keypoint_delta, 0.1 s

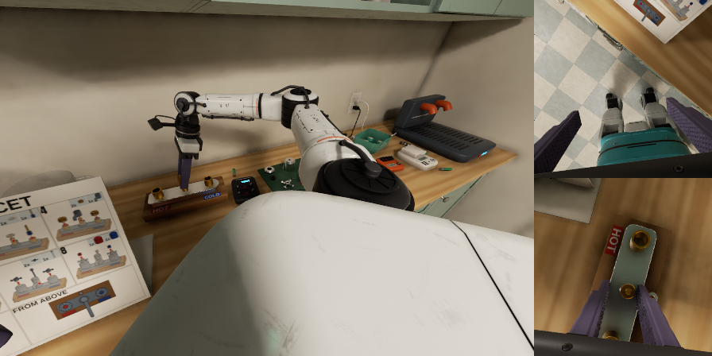R -290 397 467, -29 94 -17, -50 0 86, 40. L -231 170 -38, 0 100 0, 32 0 95, 128. Base. Head -71 39. Camera 495, 0 63 77, 100 0 0

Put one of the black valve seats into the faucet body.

R501461500500500500500500500 B500500500
